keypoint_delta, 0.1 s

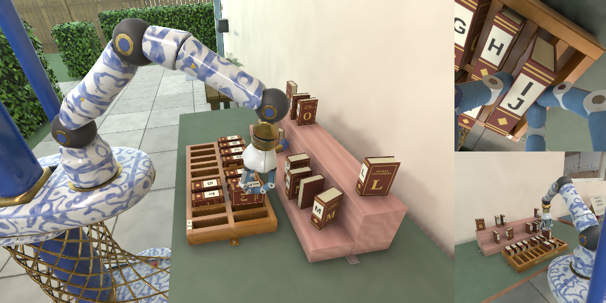R 43 451 503, -16 98 7, 12 9 -99, 18, tips 0 -25 146, 6 11 141, -7 11 141. Base. Camera 1430, -4 55 84, 100 7 0

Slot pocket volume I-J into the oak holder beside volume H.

R498510500506502485504499515t500523489i490486491m510487491 B500500500
